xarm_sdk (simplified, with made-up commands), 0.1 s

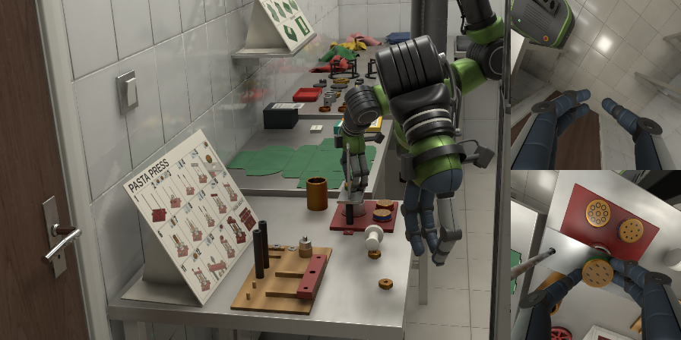R 285 -201 877, 0 0 -100, -51 86 0, 37, tips 0 -26 144, 12 28 146, -12 28 146. L 60 678 1111, 0 0 -100, -49 87 0, 16, tips 0 17 146, 12 -16 146, -12 -16 146. Base. Camera 37 1556 1522, 26 -91 -32, -96 -26 -7
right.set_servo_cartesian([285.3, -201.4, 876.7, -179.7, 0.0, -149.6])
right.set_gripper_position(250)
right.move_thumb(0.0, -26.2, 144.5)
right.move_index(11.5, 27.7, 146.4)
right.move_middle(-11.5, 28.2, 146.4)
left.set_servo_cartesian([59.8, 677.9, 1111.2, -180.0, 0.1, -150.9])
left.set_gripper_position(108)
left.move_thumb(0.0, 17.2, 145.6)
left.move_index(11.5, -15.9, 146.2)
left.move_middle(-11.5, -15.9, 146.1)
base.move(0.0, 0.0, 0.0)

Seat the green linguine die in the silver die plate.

right.set_servo_cartesian([285.1, -201.6, 875.9, -179.6, 0.0, -149.6])
right.set_gripper_position(157)
right.move_thumb(0.0, -24.2, 144.0)
right.move_index(11.5, 25.7, 145.9)
right.move_middle(-11.5, 26.2, 145.9)
left.set_servo_cartesian([60.1, 677.7, 1111.3, -180.0, 0.1, -150.9])
left.set_gripper_position(109)
left.move_thumb(0.0, 17.4, 145.7)
left.move_index(11.5, -15.4, 146.1)
left.move_middle(-11.5, -15.5, 146.1)
base.move(-0.2, 0.0, 0.0)
